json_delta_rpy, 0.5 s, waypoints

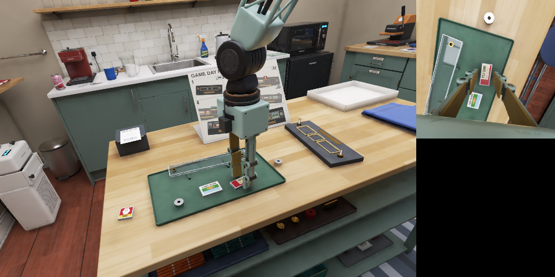R 784 378 36, 0 0 -100, -99 -14 0, 48. Camera 331 615 464, 83 -26 -50, -34 -94 -9

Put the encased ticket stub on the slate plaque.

{"arm": {"position": {"x": 0.3, "y": -0.2, "z": -3.5}, "rotation": {"roll": -0.2, "pitch": 0.2, "yaw": 0.2}, "grip": 0.12}}
